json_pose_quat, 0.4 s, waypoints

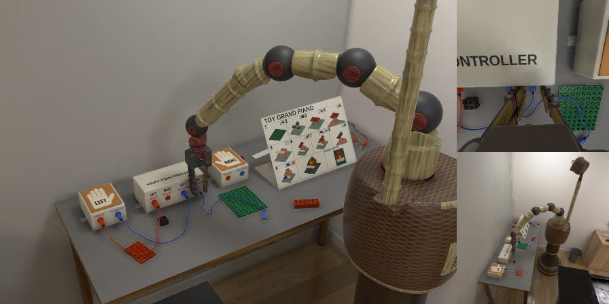R 692 313 55, -1 0 -100, -18 -98 0, 33. Base. Camera -597 1283 1207, 64 -56 -52, -66 -75 0
{"arm": {"position": [0.692, 0.313, 0.055], "rotation": [0.001, 0.996, -0.088, -0.003], "gripper": 0.033}, "base": [0.000, 0.000, 0.000]}

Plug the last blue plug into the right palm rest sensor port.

{"arm": {"position": [0.670, 0.307, 0.087], "rotation": [0.002, 1.000, -0.002, -0.004]}, "base": [0.000, 0.000, -0.001]}
